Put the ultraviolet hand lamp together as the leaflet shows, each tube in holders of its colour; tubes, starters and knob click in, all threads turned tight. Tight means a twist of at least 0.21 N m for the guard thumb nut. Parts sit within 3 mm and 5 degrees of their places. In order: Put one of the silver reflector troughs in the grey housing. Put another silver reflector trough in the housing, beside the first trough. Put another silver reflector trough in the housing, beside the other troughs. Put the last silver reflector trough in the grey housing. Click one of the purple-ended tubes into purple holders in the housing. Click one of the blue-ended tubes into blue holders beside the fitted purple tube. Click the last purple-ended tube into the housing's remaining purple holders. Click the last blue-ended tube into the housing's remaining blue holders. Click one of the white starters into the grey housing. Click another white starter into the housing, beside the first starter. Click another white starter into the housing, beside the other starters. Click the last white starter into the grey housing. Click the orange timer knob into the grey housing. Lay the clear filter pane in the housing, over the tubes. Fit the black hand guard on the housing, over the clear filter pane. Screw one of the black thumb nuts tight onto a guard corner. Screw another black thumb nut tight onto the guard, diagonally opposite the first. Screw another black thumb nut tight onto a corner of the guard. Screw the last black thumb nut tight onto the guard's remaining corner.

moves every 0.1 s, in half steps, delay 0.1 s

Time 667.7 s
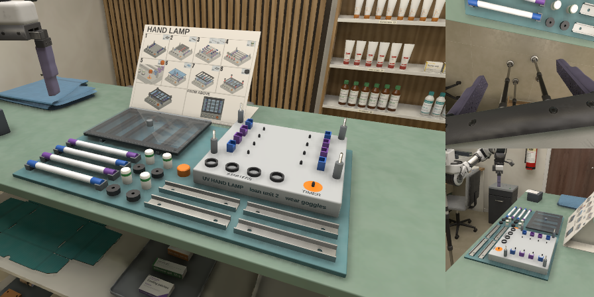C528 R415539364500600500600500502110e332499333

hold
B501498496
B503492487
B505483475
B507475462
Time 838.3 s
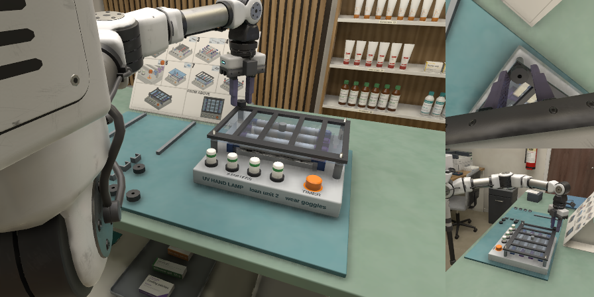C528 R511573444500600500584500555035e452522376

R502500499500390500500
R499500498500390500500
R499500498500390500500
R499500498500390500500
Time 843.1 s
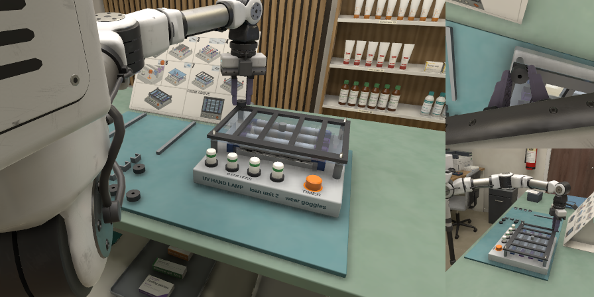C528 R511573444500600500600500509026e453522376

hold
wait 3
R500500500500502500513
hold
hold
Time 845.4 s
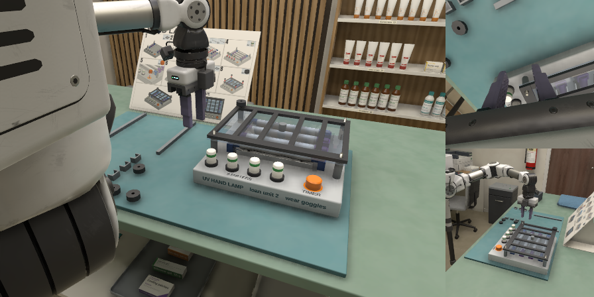C528 R480571405501600500548499588039e407516356

R439518421497442500500
R439518421499442498500
R439518421499442498500
R439518421500444500500
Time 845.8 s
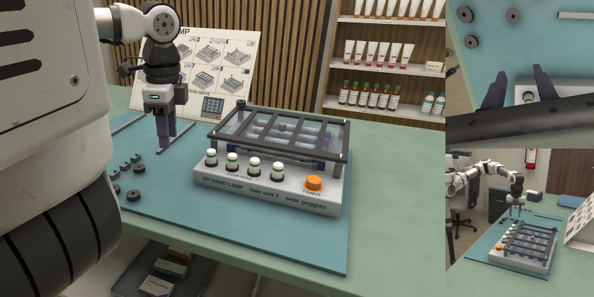C528 R468574389501600500509500600042e393515341

R439518421498444501500
R444526430497450500500
R455542443497458500500
R471552464500472500500
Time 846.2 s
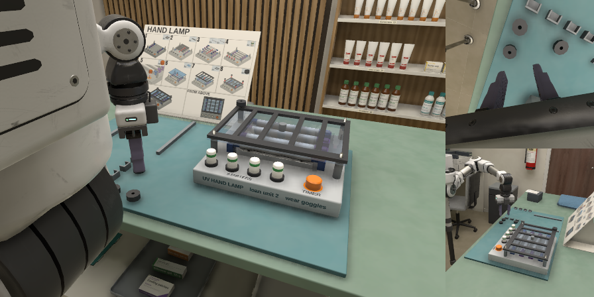C528 R456579373501600500471500596042e382514323

R486552481500486500500
R496540493
R499520498
hold
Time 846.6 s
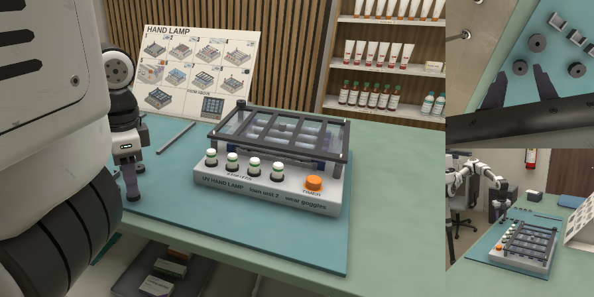C528 R453589369501600500462500593042e379517318

hold
hold
R500512500
R500524500
R500530500
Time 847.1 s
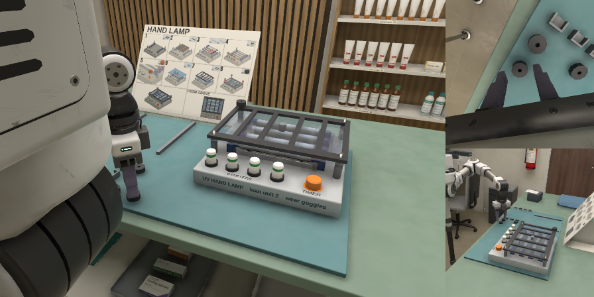C528 R453590370501600500462500593042e379518318

R500528500
R500518500
hold
hold
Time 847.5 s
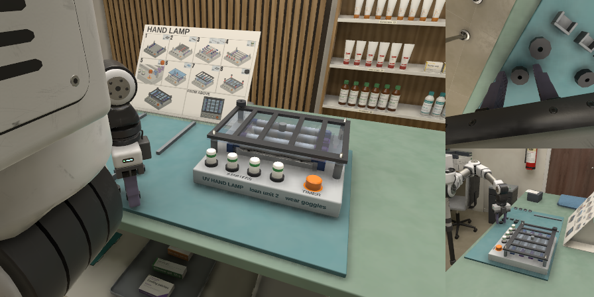C528 R453595370501600500462500593042e379521319

R500500500498500501493
hold
hold
R500500500500500500493
hold
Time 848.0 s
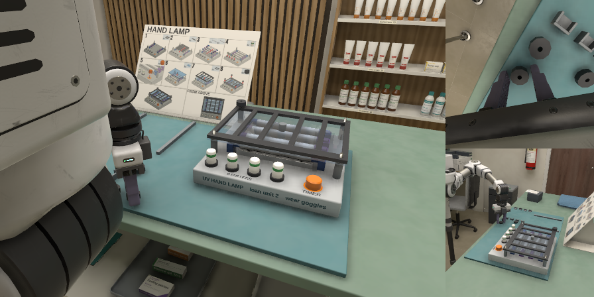C528 R453595370500600499462501593035e379520320

R500500500500500500493
hold
hold
hold
R500500500500500500493
R500500500500500500504
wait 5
R500478500
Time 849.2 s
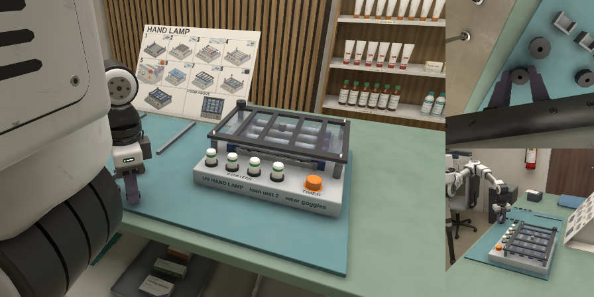C528 R453595370500600499462501593027e379520320

R503454500500498500500
R517434501500490500500
R534428502500478500500
R562440504500462500500
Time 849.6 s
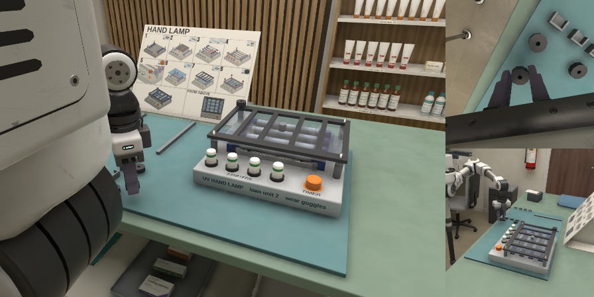C528 R454587370500600499460501591027e380516319

R583460504500448500500
R597476505500442500500
R600482505500440500500e558482585
R599482506502440499500e561500585
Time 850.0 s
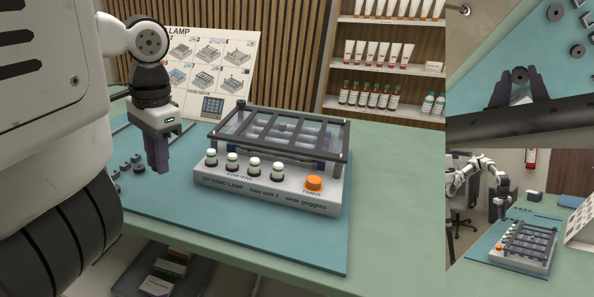C528 R470577370500600499432500573027e389507332

R597482505502440499500e566498578
R597482505502440499500e570506577
R599482504500440500500e577500573
R597482505500438500500e582502569
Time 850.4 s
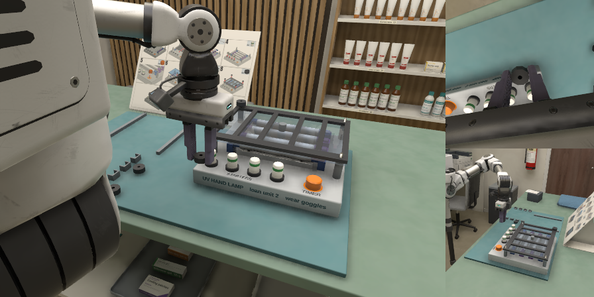C528 R490573371500600500408500538027e403506349

R597482505500438500500e584502562
R597482505502440499500e585494551
R597482505502440499500e589498547
R597482505502440499500e589504544
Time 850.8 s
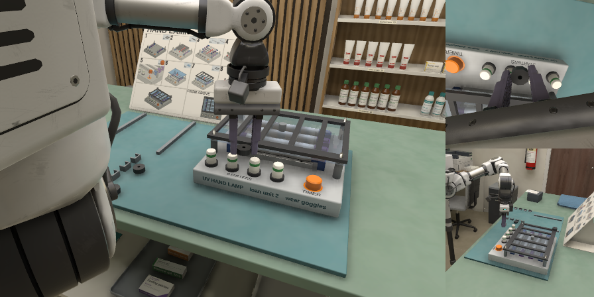C528 R510570372500600499400500496027e421506362

R597484505500440500500e593496536
R597484505500440500500e593500530
R597482505502438499500e593510527
R597482505502438499500e594502519
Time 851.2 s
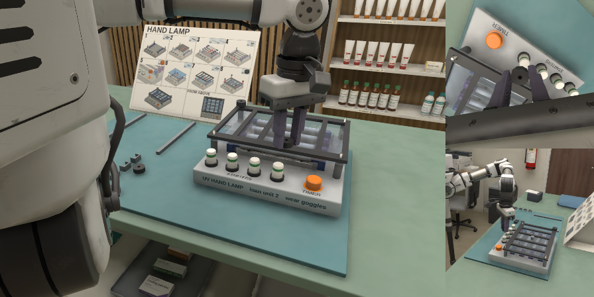C528 R530566373499600499411499455027e440506370

R595484505500440500500
R585494503500448500500
R572506503502456499500
R545524503502472499500
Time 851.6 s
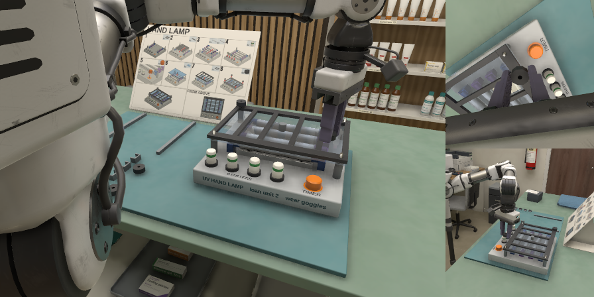C528 R550563374499600499437499422027e459505372

R520536501502488499500
R506528500499496498500
hold
R500500500500500500500
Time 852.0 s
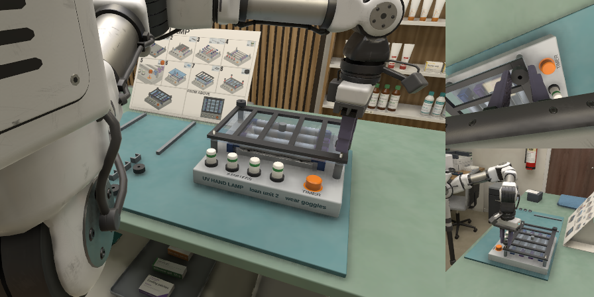C528 R556569375500600499448499415027e465507373

hold
hold
R500502500
R500504500
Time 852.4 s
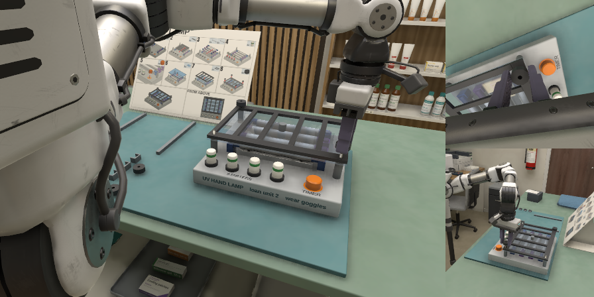C528 R556569375500600499448499415027e465507373

R500508500
R500510500502500499500
R500512500
R500512500500508500500
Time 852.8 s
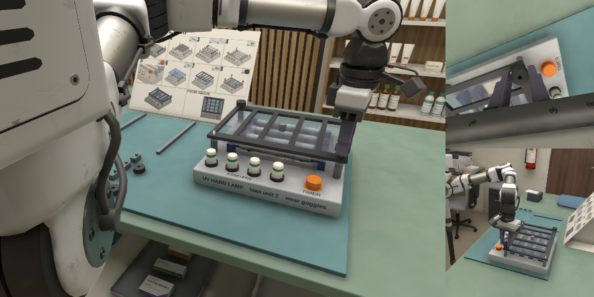C528 R556571375500600500448500415027e465507373

R500508500500546500500
R499504498500588500500
R499502498500612500500
R499502498500618500500
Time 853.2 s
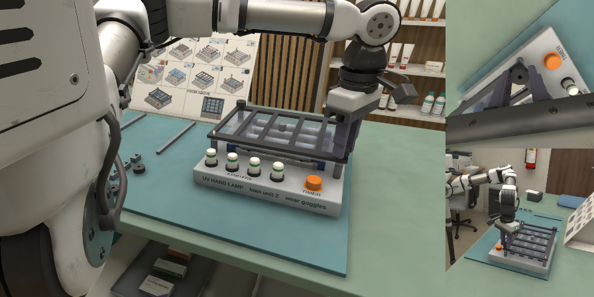C528 R556572374500600500418500442027e465510374

R497502500500618500500
R497502500500618500500e498530507
R497502500500618500500
R497502500500618500500
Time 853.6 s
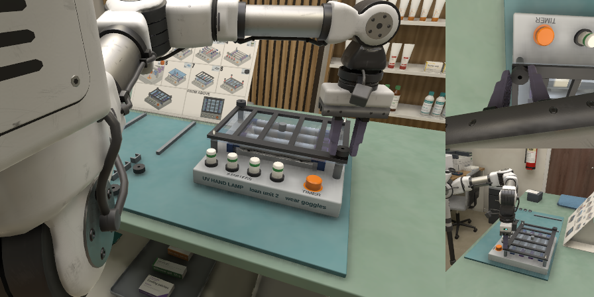C528 R555572374500600500403500522027e465515375

R498502501500616500500
R498502501501616502500
R498502501500618500500
R498500501500618500500
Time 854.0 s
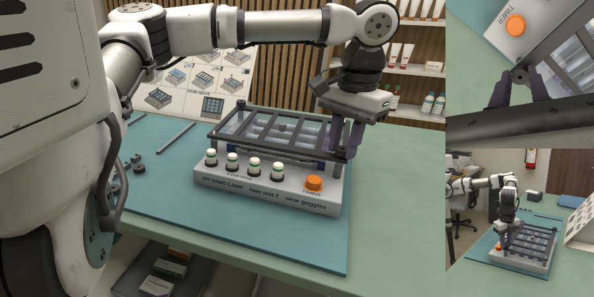C528 R555572375500600500451500587027e465519376

R498500501500616500500
R498500501500616500500
R500500503500618500500
R500500503501618502500
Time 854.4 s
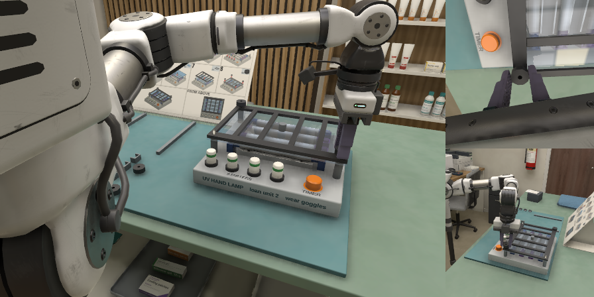C528 R555572375501600500532500595027e465522376

R501500502501616502500e503522503
R501500502500616500500
R501500502500618500500
R501500502500618500500
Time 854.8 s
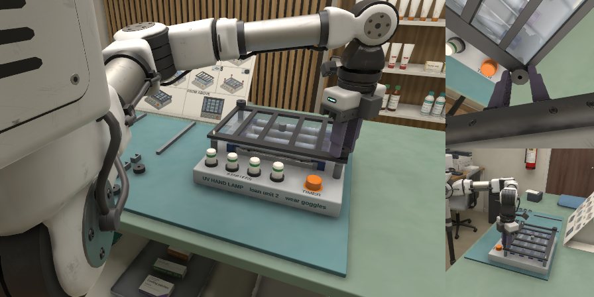C528 R555572375500600500592500540027e465526377

R500500500500616500500
R500500500500616500500
R500500500500618500500
R502500499500618500500
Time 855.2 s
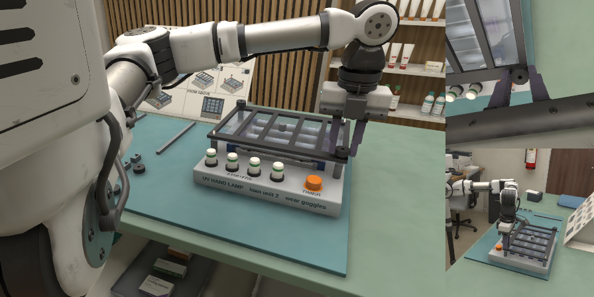C528 R556572375500600500587499450027e466528377

R502500499500616500500
R500500500500610500500
R500500500500572500500
hold
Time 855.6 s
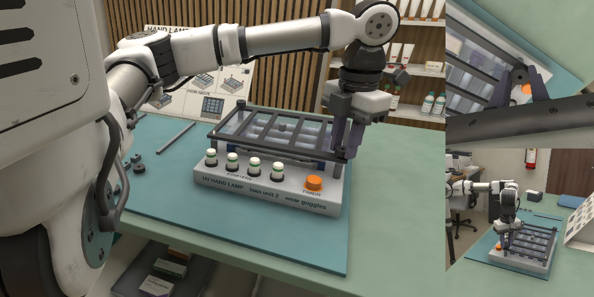C528 R556572375500600499535499406027e466529377

hold
hold
R500500500500500500510
R500500500500500500508
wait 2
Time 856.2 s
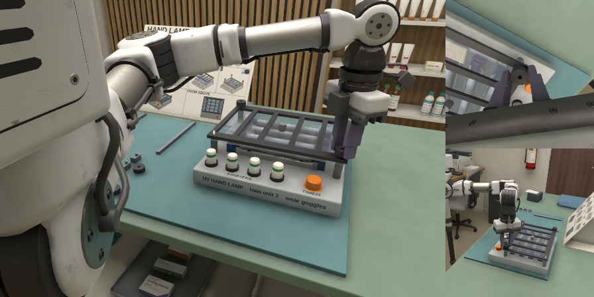C528 R556572375500600499531499405028e467529377

hold
hold
R500500500500476500500
R498502501500432500500e500500500
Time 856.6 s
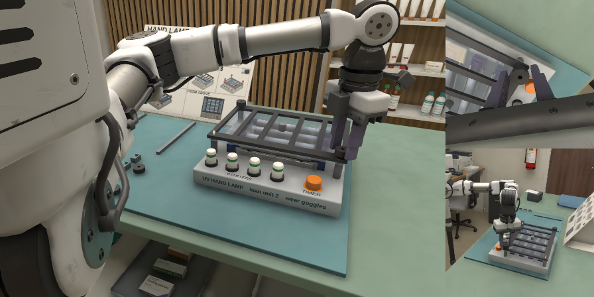C528 R556572375500600499532499405035e467529377

R497502500500396500500
R497502500500382500500
R500500500500382500500
R500500500500382500500
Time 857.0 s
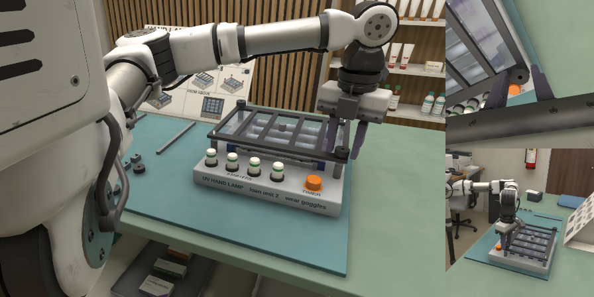C528 R555572375500600500587500450035e466528377

R498498501500382500500e497496500
R498500501500380500500
R500500500500380500500
R500500500500382500500
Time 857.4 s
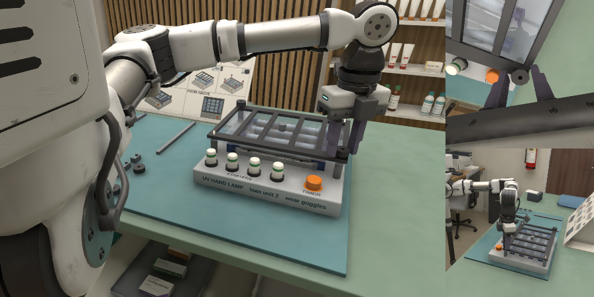C528 R555572375500600500595500532035e466527377

R499500498500382500500
R497500500502382499500
R499500498502382499500
R499500498499382498500
